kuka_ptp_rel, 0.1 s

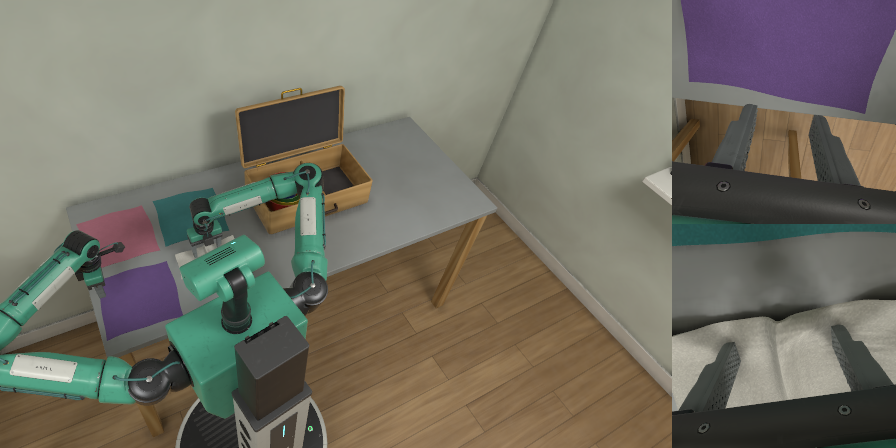R joints 108 37 -108 113 -80 78 -100, 519 -132 814, 1 0 -100, -13 -99 0, 77. L joints 111 55 -94 118 106 -95 -37, 484 241 918, 0 -1 -100, -98 20 0, 44. Torso joints 441. Base. Camera -577 311 2293, 48 -46 -75, -60 -79 11

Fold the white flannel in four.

R: PTP_REL {A1 0.00, A2 -0.06, A3 0.02, A4 0.00, A5 0.01, A6 0.01, A7 0.05}
R: GRIP(68.0)
